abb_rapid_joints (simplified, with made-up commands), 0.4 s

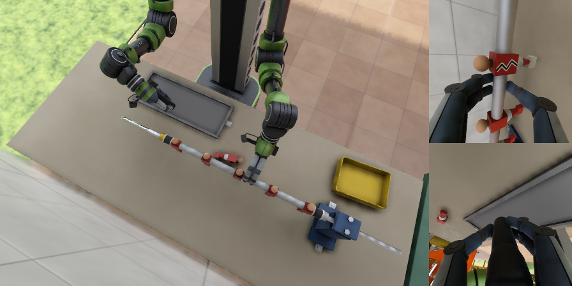R joints -8 15 101 -126 90 -28, 517 -7 102, -26 42 -87, -54 -81 -23, 18, tips 0 -17 144, 12 17 146, -12 19 146. L joints 23 13 108 9 -100 -20, 646 391 131, 88 0 -47, -47 0 -88, 17, tips 0 16 143, 12 -18 146, -12 -18 146. Torso joints 574. Base. Camera 838 361 889, -31 -16 -94, -45 89 -1
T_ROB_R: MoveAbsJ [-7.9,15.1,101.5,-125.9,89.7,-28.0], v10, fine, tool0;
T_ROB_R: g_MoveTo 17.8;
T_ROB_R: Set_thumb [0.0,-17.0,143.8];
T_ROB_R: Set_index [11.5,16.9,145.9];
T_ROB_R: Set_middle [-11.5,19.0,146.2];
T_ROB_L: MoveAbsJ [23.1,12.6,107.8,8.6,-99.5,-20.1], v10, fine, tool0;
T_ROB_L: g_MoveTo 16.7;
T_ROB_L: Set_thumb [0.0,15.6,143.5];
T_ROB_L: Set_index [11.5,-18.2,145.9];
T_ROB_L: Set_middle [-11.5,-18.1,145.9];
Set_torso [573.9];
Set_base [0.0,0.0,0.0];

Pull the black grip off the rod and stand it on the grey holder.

T_ROB_R: MoveAbsJ [-33.0,18.0,98.7,-150.6,85.6,-35.5], v300, fine, tool0;
T_ROB_R: g_MoveTo 3.1;
T_ROB_R: Set_thumb [0.0,17.7,123.0];
T_ROB_R: Set_index [11.5,-13.0,130.0];
T_ROB_R: Set_middle [-11.5,-14.0,129.3];
T_ROB_L: MoveAbsJ [23.1,12.5,107.9,8.6,-99.6,-20.2], v10, fine, tool0;
T_ROB_L: g_MoveTo 1.9;
T_ROB_L: Set_thumb [0.0,0.2,136.7];
T_ROB_L: Set_index [11.5,-3.0,140.0];
T_ROB_L: Set_middle [-11.5,-3.0,139.9];
Set_base [0.0,0.2,0.0];
